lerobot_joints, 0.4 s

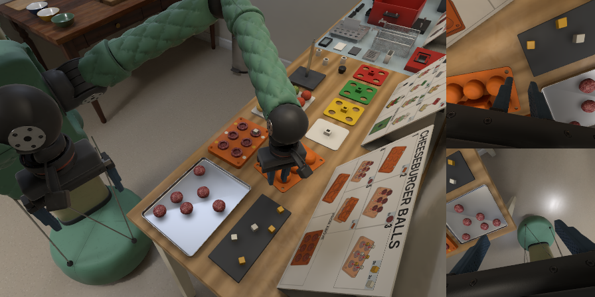R joints 116 22 -86 102 -64 98 -97, 638 77 1138, 0 0 -100, 0 -100 0, 110. L joints -42 121 38 100 111 -78 2, 752 491 942, 0 0 -100, -45 -89 0, 27. Torso joints 489. Base. Camera 1010 108 1579, -52 41 -75, 65 76 -4
{"right_j1.pos": 116.2, "right_j2.pos": 22.0, "right_j3.pos": -86.1, "right_j4.pos": 102.1, "right_j5.pos": -63.5, "right_j6.pos": 97.7, "right_j7.pos": -97.2, "right_grip.pos": 100, "left_j1.pos": -41.8, "left_j2.pos": 121.5, "left_j3.pos": 38.2, "left_j4.pos": 100.2, "left_j5.pos": 111.1, "left_j6.pos": -78.5, "left_j7.pos": 1.7, "left_grip.pos": 25, "t1.pos": 489.3, "forward.pos": 0.0, "left.pos": 0.0, "turn_left.pos": 0.0}

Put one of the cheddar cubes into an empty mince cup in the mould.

{"right_j1.pos": 116.3, "right_j2.pos": 21.9, "right_j3.pos": -86.0, "right_j4.pos": 102.1, "right_j5.pos": -63.4, "right_j6.pos": 97.7, "right_j7.pos": -97.1, "right_grip.pos": 100, "left_j1.pos": -47.3, "left_j2.pos": 128.2, "left_j3.pos": 38.6, "left_j4.pos": 94.8, "left_j5.pos": 114.0, "left_j6.pos": -73.9, "left_j7.pos": 15.6, "left_grip.pos": 25, "t1.pos": 488.6, "forward.pos": 0.0, "left.pos": 0.1, "turn_left.pos": 0.0}
